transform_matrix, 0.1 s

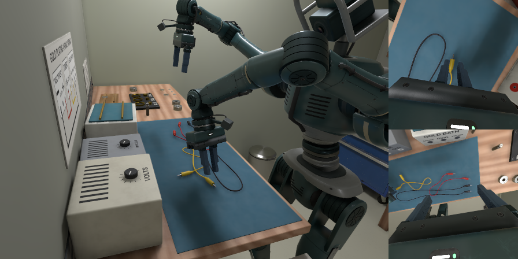R 420 -360 285, 10 -1 -99, 0 -100 1, 110. L 431 19 53, -9 35 -93, 97 24 0, 20. Base. Camera 702 568 453, -33 -85 -41, -94 34 5
right matrix: 0.995 0.002 0.104 0.420 0.003 -1.000 -0.005 -0.360 0.104 0.006 -0.995 0.285; gripper: 0.110
left matrix: -0.219 0.971 -0.090 0.431 0.906 0.237 0.350 0.019 0.361 -0.005 -0.932 0.053; gripper: 0.020
base: 0.000 0.000 0.000

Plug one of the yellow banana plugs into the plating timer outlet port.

right matrix: 0.995 0.002 0.104 0.420 0.002 -1.000 -0.005 -0.360 0.103 0.005 -0.995 0.285
left matrix: -0.238 0.967 -0.089 0.432 0.901 0.254 0.352 0.018 0.363 0.004 -0.932 0.044
